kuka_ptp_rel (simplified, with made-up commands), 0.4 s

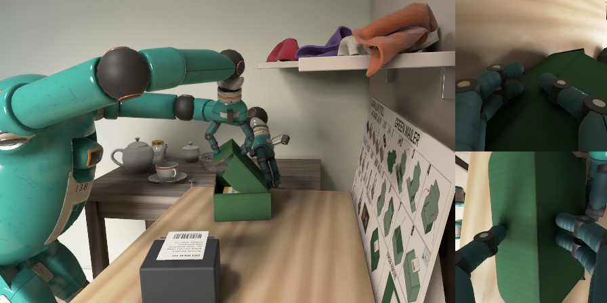R joints 124 52 -83 84 -62 74 -126, 549 -21 975, -4 35 -94, 100 5 -2, 53, tips 0 -36 146, 12 34 146, -12 34 146. L joints 98 48 -69 67 -57 51 -85, 656 6 878, 13 -75 -65, -39 -64 67, 16, tips 0 17 146, 12 -16 147, -12 -16 147. Torso joints 395. Base. Camera 595 -1070 1192, -5 98 -21, 100 4 -4

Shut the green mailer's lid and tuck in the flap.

R: PTP_REL {A1 -2.87, A2 -1.16, A3 -0.72, A4 -0.83, A5 -2.21, A6 -2.63, A7 -1.36}
R: GRIP(44.5)
R: SET_thumb({thumb_x 0.0, thumb_y 1.5, thumb_z -1.2})
R: SET_index({index_x 0.0, index_y -3.2, index_z -0.5})
R: SET_middle({middle_x 0.0, middle_y -1.4, middle_z 0.0})
L: PTP_REL {A1 0.09, A2 0.05, A3 -0.04, A4 0.13, A5 -0.06, A6 -0.05, A7 0.14}
L: GRIP(16.2)
